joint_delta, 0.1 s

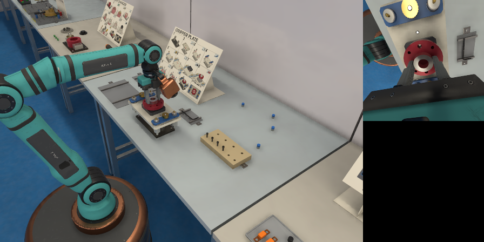R joints -12 -24 118 0 86 90, 402 75 990, 1 0 -100, 98 21 1, 44. Base. Camera 110 -1021 1700, 29 75 -59, 93 -37 -1

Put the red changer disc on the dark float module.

R499500506500494501490 B500500500
